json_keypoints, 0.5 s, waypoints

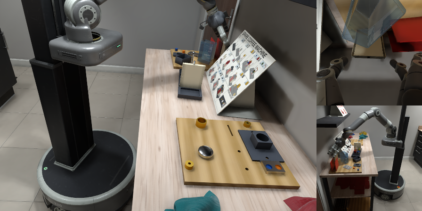R 613 581 965, 57 13 -81, -21 98 1, 122, tips 0 -73 176, 30 121 160, 0 72 178, -30 124 157. Base. Camera 642 -781 1329, -24 80 -55, 94 34 8
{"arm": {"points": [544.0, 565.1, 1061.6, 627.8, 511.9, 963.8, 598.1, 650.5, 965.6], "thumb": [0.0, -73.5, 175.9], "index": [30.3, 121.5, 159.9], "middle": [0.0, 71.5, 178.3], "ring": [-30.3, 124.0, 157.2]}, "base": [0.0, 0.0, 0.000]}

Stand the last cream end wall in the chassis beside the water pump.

{"arm": {"points": [544.4, 564.3, 1040.9, 624.6, 528.9, 943.3, 601.7, 632.6, 944.7], "thumb": [0.0, -61.3, 176.0], "index": [30.3, 124.8, 157.4], "middle": [0.0, 56.9, 177.7], "ring": [-30.3, 124.3, 157.0]}}
